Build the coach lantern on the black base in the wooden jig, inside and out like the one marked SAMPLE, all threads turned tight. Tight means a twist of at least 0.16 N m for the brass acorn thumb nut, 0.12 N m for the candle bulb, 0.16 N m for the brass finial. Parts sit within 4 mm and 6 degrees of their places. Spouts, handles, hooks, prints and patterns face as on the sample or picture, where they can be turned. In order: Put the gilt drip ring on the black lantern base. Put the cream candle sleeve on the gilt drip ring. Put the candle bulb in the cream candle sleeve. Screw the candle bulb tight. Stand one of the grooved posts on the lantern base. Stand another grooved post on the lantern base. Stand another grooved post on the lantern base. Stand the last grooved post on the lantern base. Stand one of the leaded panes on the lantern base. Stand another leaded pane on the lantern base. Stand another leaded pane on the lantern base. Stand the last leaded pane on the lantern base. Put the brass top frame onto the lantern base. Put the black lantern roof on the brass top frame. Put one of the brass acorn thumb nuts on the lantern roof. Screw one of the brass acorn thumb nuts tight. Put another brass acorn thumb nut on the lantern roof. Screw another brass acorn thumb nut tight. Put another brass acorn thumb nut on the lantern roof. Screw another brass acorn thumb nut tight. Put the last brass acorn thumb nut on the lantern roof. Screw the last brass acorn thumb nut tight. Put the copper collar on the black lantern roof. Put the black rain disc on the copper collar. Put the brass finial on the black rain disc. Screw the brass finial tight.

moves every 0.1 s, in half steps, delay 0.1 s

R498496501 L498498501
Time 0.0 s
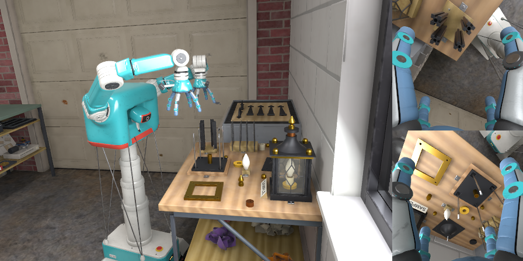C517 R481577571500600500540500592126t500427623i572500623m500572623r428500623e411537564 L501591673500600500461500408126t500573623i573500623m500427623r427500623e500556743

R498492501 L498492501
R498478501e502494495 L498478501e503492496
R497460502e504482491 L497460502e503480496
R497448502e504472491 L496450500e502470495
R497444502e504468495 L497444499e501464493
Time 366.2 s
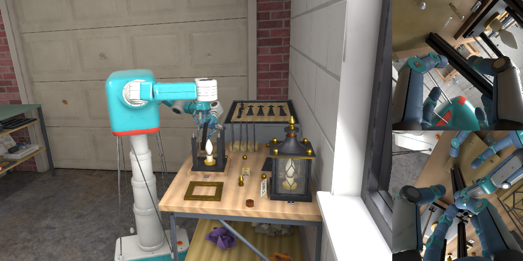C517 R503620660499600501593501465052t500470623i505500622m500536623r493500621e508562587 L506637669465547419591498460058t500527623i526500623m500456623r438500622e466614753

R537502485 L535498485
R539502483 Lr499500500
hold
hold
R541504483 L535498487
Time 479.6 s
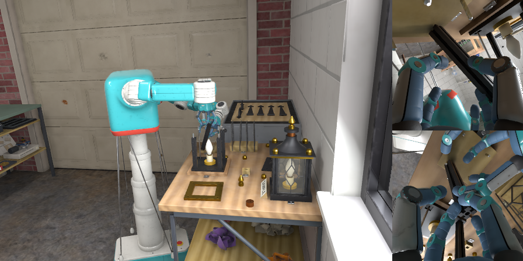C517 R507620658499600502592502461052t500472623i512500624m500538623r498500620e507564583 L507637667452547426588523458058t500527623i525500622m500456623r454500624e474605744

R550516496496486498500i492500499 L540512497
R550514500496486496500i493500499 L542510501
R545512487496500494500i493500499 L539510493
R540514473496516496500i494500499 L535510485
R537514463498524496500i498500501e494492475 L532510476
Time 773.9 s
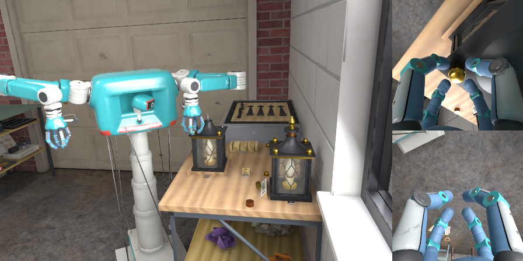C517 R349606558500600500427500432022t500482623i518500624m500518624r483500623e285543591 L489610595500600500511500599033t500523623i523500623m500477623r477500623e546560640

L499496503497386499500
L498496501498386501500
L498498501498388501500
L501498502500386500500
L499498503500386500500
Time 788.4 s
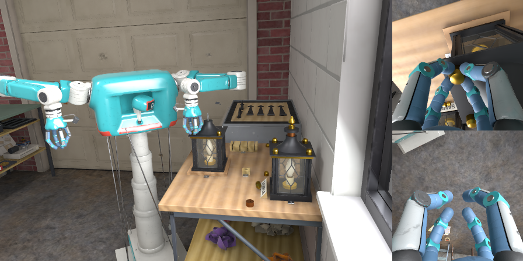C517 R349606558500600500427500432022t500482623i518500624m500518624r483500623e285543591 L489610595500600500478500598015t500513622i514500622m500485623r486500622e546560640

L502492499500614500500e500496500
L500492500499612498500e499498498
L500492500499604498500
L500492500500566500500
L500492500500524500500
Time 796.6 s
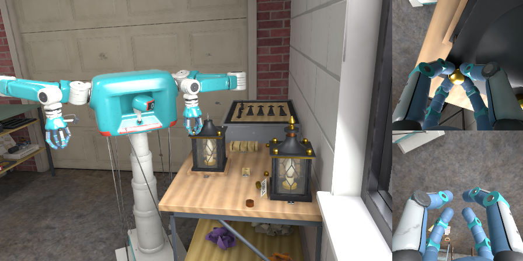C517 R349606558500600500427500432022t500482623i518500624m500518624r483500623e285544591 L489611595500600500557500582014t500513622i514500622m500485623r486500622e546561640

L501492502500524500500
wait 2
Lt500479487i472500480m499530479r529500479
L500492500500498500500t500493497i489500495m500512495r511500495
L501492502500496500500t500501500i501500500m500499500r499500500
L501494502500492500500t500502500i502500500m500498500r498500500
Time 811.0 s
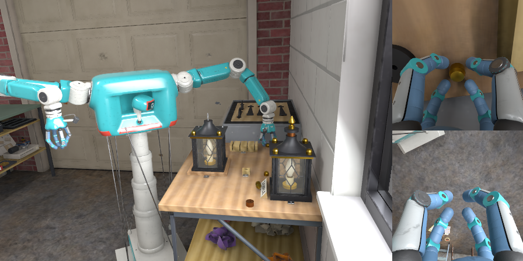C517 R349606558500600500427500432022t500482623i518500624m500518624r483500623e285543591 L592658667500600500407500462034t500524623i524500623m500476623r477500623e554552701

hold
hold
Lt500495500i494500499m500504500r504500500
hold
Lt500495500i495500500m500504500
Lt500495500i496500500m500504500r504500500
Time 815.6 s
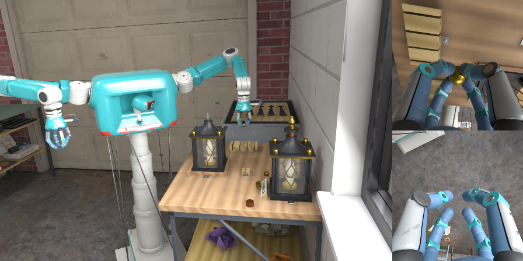C517 R349606558500600500427500432022t500482623i518500624m500518624r483500623e285543591 L554618639500600500568500427015t500513622i513500622m500484622r485500622e548538707

L469478479500462500500m498528481
L469478479500462500500m498528481
L471480479500464500500m498528481
L471480479498464501500m498528481
L469480479498462501500m498528481
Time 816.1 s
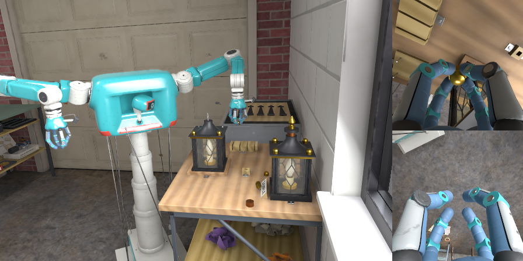C517 R349606558500600500427500432022t500482623i518500624m500518624r483500623e285543591 L546613633500600500589500454015t500513622i513500622m500484622r485500622e550540703

L467478478500462500500m498528481
L468478477500464500500m498528481e508506476
L468480477500464500500m498529481e508504474
L469480479500462500500m498529481
L469482479500462500500m498528481
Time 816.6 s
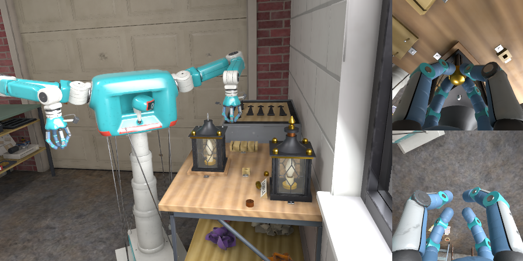C517 R349606558500600500427500432022t500482623i518500624m500518624r483500623e285543591 L537608627500600500599500486015t500513622i513500622m500484622r485500622e552542698

L468482477500462500500m498528481
L468482477500464500500m498528481
L467484478500464500500m498529481
L467486478500464500500t499481488m497529481
L470492481500466500500m497529480r529500480
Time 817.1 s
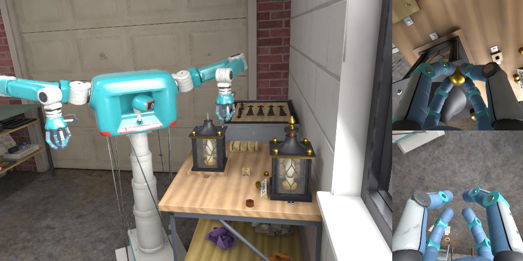C517 R349606558500600500427500432022t500482623i518500624m500518624r483500623e285543591 L529604621500600500598500521015t500513622i513500622m500484622r485500622e555544689

L478500485498472501500m497528480
L486504490498482501500t499480488m497528481
L492502496t499480488m497528481
Lt499480488m497528481
Lm497528480
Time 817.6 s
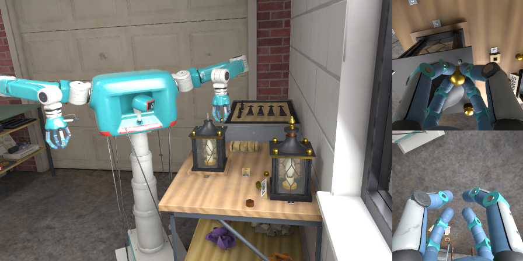C517 R349606558500600500427500432022t500482623i518500624m500518624r483500623e285543591 L524604618500600500593500537015t500513622i513500622m500485622r485500622e555546683

Lt499480487m497528480
L503502501t499480487m497528480
L503510501t499480488m497528481
L505514502t499480488m497528481
L503514503t499480488m497528481
L503512503t499480487m497528480
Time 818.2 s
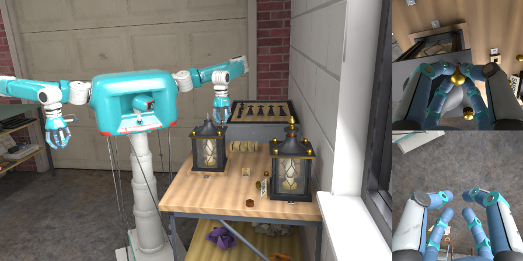C517 R349606558500600500427500432022t500482623i518500624m500518624r483500623e285543591 L525607618500600500593500537015t500513622i513500622m500485622r485500622e556546684

L503510501t499480487m497528481
L501510502t499480487m497528481
L500508500t499480487m497528481
L498504501500512500500t499480487m497528481
L500500500500536500500t499480487m497528480
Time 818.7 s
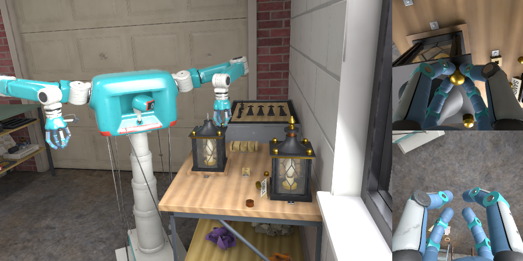C517 R349606558500600500427500432022t500482623i518500624m500518624r483500623e285543591 L525610618500600500593500536015t500513622i513500622m500484622r485500622e556547684

L501500502500566500500t499480487m497528480
L501500502502592499500t499480487m497528480
L501500502502606499500t499480488m497528481
L501498502500612500500t499480487m497528481e500498500
L501498502500614500500t499480487m497528481
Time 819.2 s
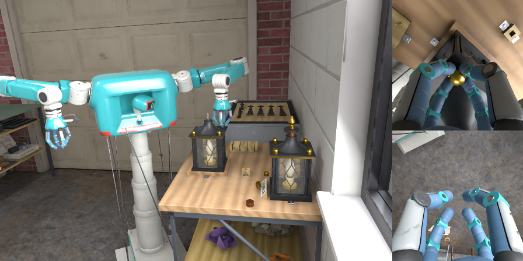C517 R349606558500600500427500432022t500482623i518500624m500518624r483500623e285543591 L526610618500600500593500464015t500513622i513500622m500485622r485500622e556548683

L501500502500614500500t499480487m497528481
L499498504503612501500t499480487m497528481
L499498504503612501500t499480487m497528481
L499498504502614499500t499480487m497528481e498494501
L500498506500614500500t499480487m497528481
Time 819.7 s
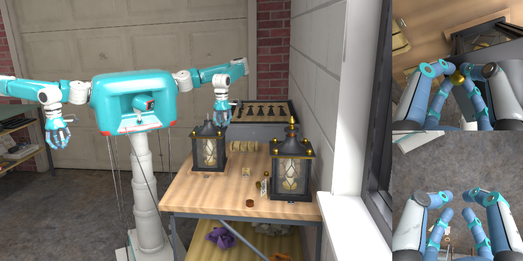C517 R349606558500600500427500432022t500482623i518500624m500518624r483500623e285543591 L525610617500600500516500401015t500513622i513500622m500485622r485500622e556549683

L502498506500614500500t499480487m497528481
L502498506502612499500t499480487m497528481
L502498506502612499500t499480487m497528481
L502498506502614499500t499480487m497528481
L504498505502614499500t499480487m497528481
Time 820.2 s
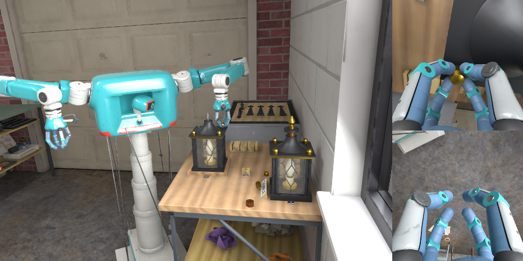C517 R349606558500600500427500432022t500482623i518500624m500518624r483500623e285544591 L525610617500600500422500437015t500513622i513500622m500485622r485500622e556549683

L504498505502614499500t499480487m496528481
L504498505502614499500t499480487m496528481
L506498504500612500500t499480487m496528481
L506498504500612500500t499480487m496528481e499494504
L506498504500612500500t499480487m496528481
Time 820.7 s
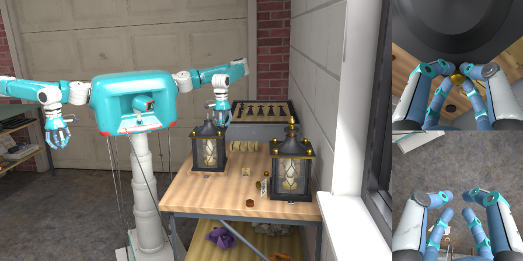C517 R349606558500600500427500432022t500482623i518500624m500518624r483500623e285544591 L525610617499600500407500536015t500513622i513500622m500485622r485500622e556550683

L505498502502612499500t499480487m497528481
L505498502502614499500t499480487m497528481
L505498502500614500500t499480487m497528481
L505498502500612500500t499480487m497528481
L504498501499600498500t499480487m497528481r528501480
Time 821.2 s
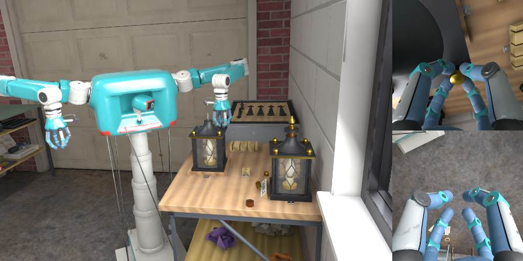C517 R349606558500600500427500432022t500482623i518500624m500518624r483500623e285543591 L525610618499600500484500599015t500513622i514500622m500485622r485500622e556550683

L504498501500580500500t499480487m497528481r528501480
L504498501500552500500t499480487m497528481r528501480
L504498501500524500500t499480487m497528481
Lt499480487i472501480m497528481
Lt499480487i472501480m497528481
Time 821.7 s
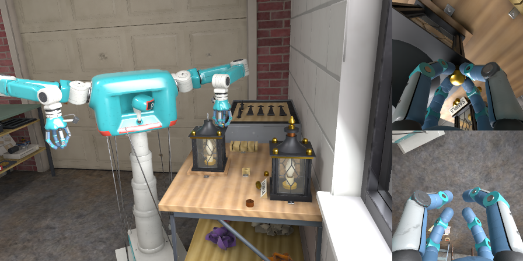C517 R349606558500600500427500432022t500482623i518500624m500518624r483500623e285543591 L525610618500600500535500594015t500513622i514500622m500485622r485500622e556551683

Lt499480487i472501480m497528481
Lt500489495i485500492m498515493r516500492
L503498501499496498500t500501500i499500500m500501500r501500500
L503498501499494498500t500502500i501500500m500499500r499500500
L503498501500494500500t500503500i502500500m500498500r498500500
L502498499500488500500t500503499i503500499m500497499r497500499
L502496499500476500500t500506500i506500500m500494500r493500500
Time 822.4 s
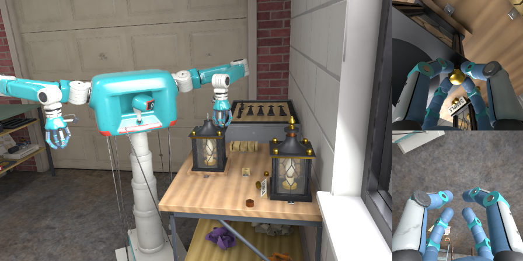C517 R349606558500600500427500432022t500482623i518500624m500518624r483500623e285543591 L525610618500600500533500594020t500515623i516500623m500482623r483500622e556551683

L500496500500450500500t500506500i507500500m500494500r495500501e498490501
L500496500497416499500m500497501r496500501
L498496501497396499500i503500501
L498496501500388500500t500501500i501500500
L500498500500386500500
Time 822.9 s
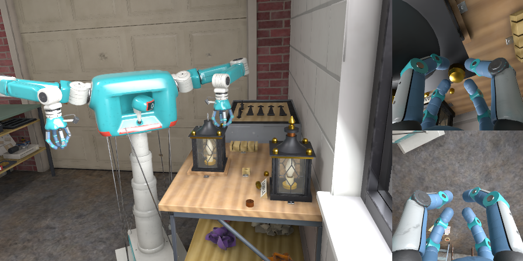C517 R349606558500600500427500432022t500482623i518500624m500518624r483500623e285544591 L526610618500600500476500597032t500522623i523500623m500477623r478500623e556549683

L500498500499388498500
L501498502497388499500
L499498503498386501500
L499498503498386501500
L500498500500386500500e499492498
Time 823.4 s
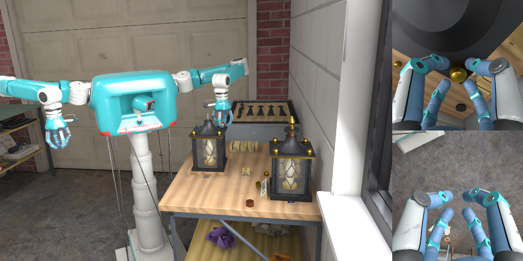C517 R349606558500600500427500432022t500482623i518500624m500518624r483500623e285544591 L526610618500600500404500529032t500523623i524500623m500477623r477500623e556550683

L500498500500386500500
L500496500499386498500
L499498503499388498500
L499498503497388499500
L501498502498386501500
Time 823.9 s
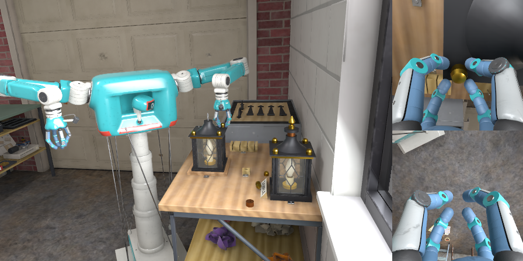C517 R349606558500600500427500432022t500482623i518500624m500518624r483500623e285543591 L526610618500600500427501432032t500523623i524500623m500477623r477500623e556549683

L500496500500388500500
L500498500500386500500
L498498501499386498500
L499498503499386498500e500494500
L499498503498388501500
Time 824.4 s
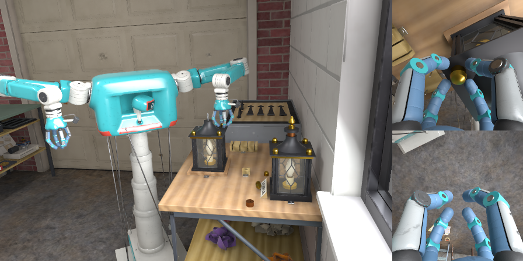C517 R349606558500600500427500432022t500482623i518500624m500518624r483500623e285543591 L526610617500600500523500403032t500523623i524500623m500477623r477500623e556549683

L500498500498386501500
L501498502500386500500
L500496500499386498500
L500496500499388498500
L498498501500388500500e499496498
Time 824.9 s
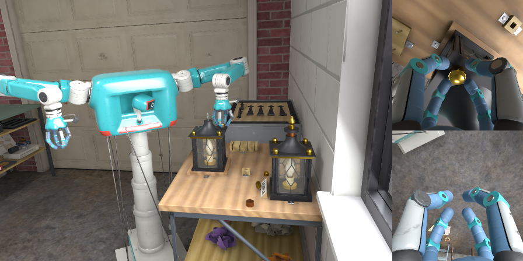C517 R349606558500600500427500432022t500482623i518500624m500518624r483500623e285543591 L526610618500600500596500471032t500523623i524500623m500477623r477500623e556548683

L499498503500386500500
L501498502500392500500
L501498502498404501500
L500498500497430499500
L498498501500466500500
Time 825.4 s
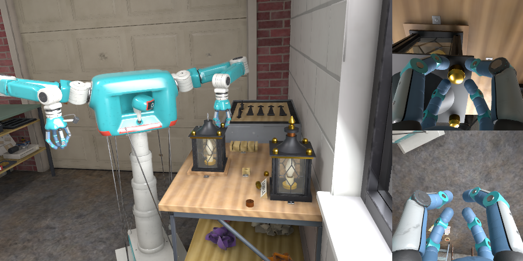C517 R349606558500600500427500432022t500482623i518500624m500518624r483500623e285543591 L526610618500600500577500564032t500523623i524500623m500477623r477500623e556548683

hold
hold
hold
Lt500496500i496500500m500505500r504500500
L501496502500504500500
Li496500500m500505500r504500500
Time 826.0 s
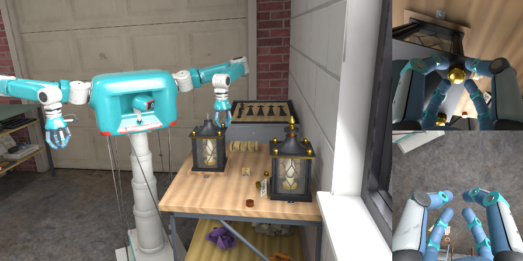C517 R349606558500600500427500432022t500482623i518500624m500518624r483500623e285543591 L525610617500600500567500575031t500522623i523500623m500478623r478500623e556548683

L501498502499504498500t500496500i495500500m500506499r504500500
L498498501500504500500t500496500m500505499r504500500
L498498501500504500500i495500500m500501499r504500500
L501498502500504500500i501500500r505500500
L501498502500512500500t500501500i501500500r505500500
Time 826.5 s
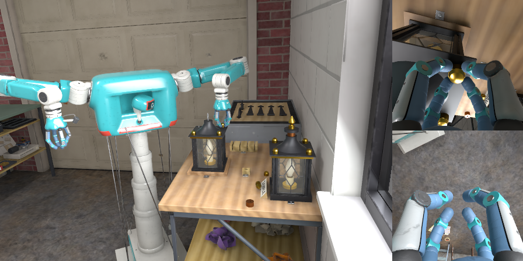C517 R349606558500600500427500432022t500482623i518500624m500518624r483500623e285543591 L525610617500600500569500572020t500516623i518500623m500483623r484500623e556548683

L501498502500548500500t500490495i484500492m500517492r514500492
L499498503500588500500t500482489i471500482m500528483r525500482
L499498503500610500500t500483490i473500483m500527484r524500483e497494499
L497496503502614499500t500483490i471500481m500530481r526500482
L498496505502614499500t500482488i468500477m500533476r528500479
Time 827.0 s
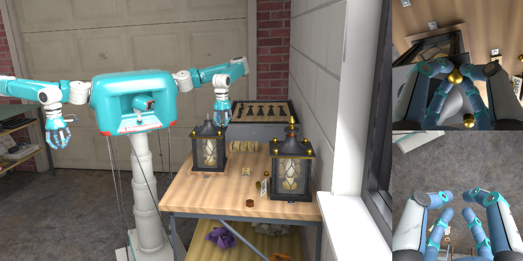C517 R349606558500600500427500432022t500482623i518500624m500518624r483500623e285543591 L526610617500600500597500525016t500512621i517500623m500483622r487500622e556547683

L498496505500614500500t500479486i465500473m500536473r531500475
L498496507500614500500t500477483i462500469m500538468r533500471
L500496506502614499500r533500472
L500494506502612499500t500478484
L502494506500614500500m500538469
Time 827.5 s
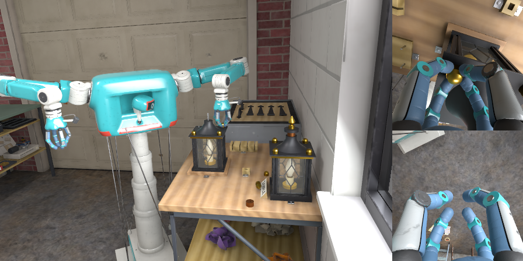C517 R349606558500600500427500432022t500482623i518500624m500518624r483500623e285543591 L525610617500600500570500429015t500512621i516500622m500483622r488500621e556548683

L505494507500614500500
L505494507500614500500
L506494504500612500500e499494503
L508494504499612498500
L508494504499614498500i463499469m500539468r532499473
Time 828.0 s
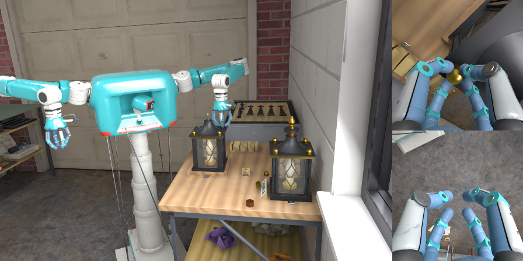C517 R349606558500600500427500432022t500482623i518500624m500518624r483500623e285543591 L525610617499600500473500404015t500512621i516500622m500483622r488500621e556549683

L509494501500614500500
L509494501500612500500i462499469r532499473
L508494499500612500500i462499468m500538468r532499473
L508494497500612500500i463499469r532499473
L508494497498614501500i463499469r532498473e499496503
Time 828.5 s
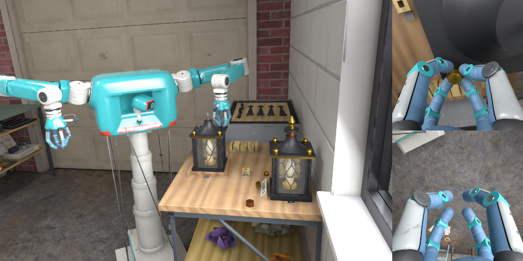C517 R349606559500600500427500432022t500482623i518500624m500518624r483500623e285543591 L525610618500600501403500474015t500512621i516500622m500484622r488500621e556550683

L507494495498614501500i463498469r532498473e499494503
L506494494500614500500i463498469r532498474e499496498
L504494494500614500500i463498469r532498474
L504494492498612501500i463498469r532498474
L502494493498614501500i463498469r532498474
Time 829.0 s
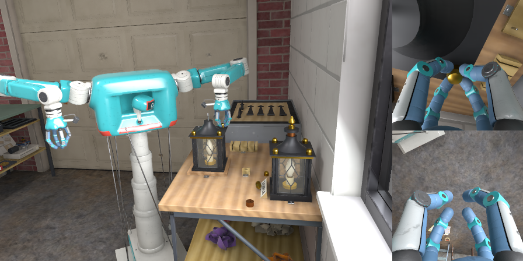C517 R349606559500600500427500432022t500482623i518500624m500518624r483500623e285543591 L525610619500600501429499571015t500512621i516500622m500484622r488500621e556549683

L500494494500614500500i462498468m500538467r532498474
L500494494500614500500i462498468r532498474
L498494494500606500500i462498469m500538468r531498475
L496494495500568500500i462498469r531498475
Li462498469r531497475
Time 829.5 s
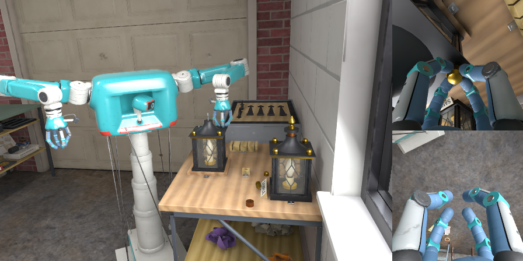C517 R349606558500600500427500432022t500482623i518500624m500518624r483500623e285543591 L526610618500600500523500597015t500512621i516500622m500484622r488500621e556550684

Li462498469r531497475
Li462498469r531497475
Lt500483489i469498478m500531478r525498483
L497494497498498501500t500494497i488499495m500512495r509499496
Lt500501500i501500500m500499500r499500500
L497494497500496500500t500502500i502500500m500498500r498500500
L497496497500492500500t500502499i502500499m500497499r498500499
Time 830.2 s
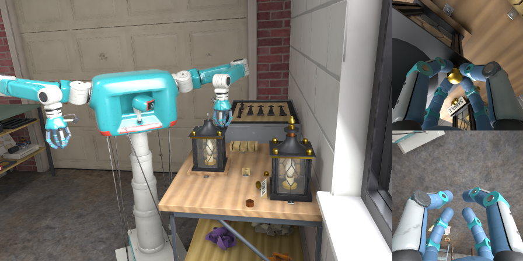C517 R349606559500600500427500432022t500482623i518500624m500518624r483500623e285543591 L526610618500600500533500594017t500513622i518500623m500483623r487500622e556550684

L497496499497482499500t500503499i503500499m500497499r497500499
L497498499497466499500t500506500i504500500m500496500r493500500
L498498501500434500500t500507501m500497501r493500501
L499498503500404500500t500506501m500498501e499496498
L501498502500390500500t500503501i501500500r497500501
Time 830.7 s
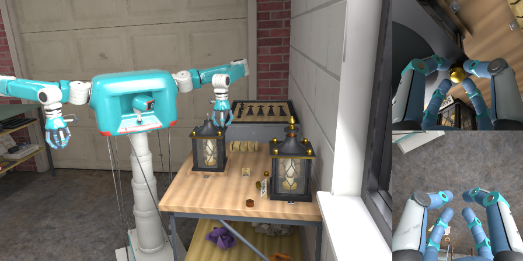C517 R349606558500600500427500432022t500482623i518500624m500518624r483500623e285543591 L526610617500600500505500600029t500521622i522500623m500478622r480500622e556550683

L500498500500388500500t500500501
L498498501498386501500m500499500
L499496503497386499500
L501496502499388498500e498490501
L501498502500388500500
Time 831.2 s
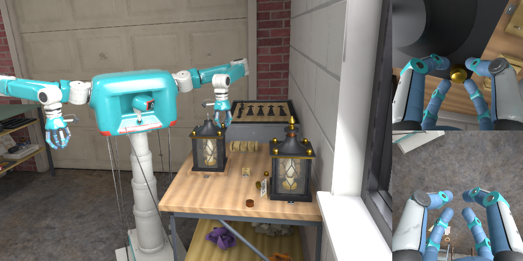C517 R349606558500600500427500432022t500482623i518500624m500518624r483500623e285543591 L525610618500600500417500556033t500523623i523500623m500477623r478500623e556550683

L500498500498386501500
L500498500498386501500
L501496502499386498500
L499498503500388500500
L498498501500388500500
